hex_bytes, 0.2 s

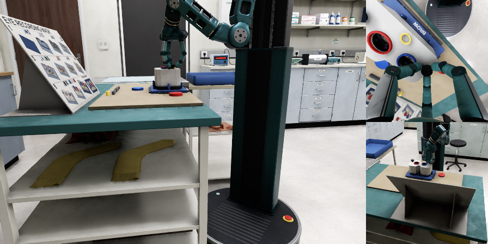R -45 26 1033, 0 100 0, 36 0 -93, 24, tips 0 -21 152, 17 10 152, -18 10 152. Base. Camera 1014, 0 26 97, 100 1 0

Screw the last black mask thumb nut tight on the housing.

8008008007FE802555D63800800800800800800800800800800800800
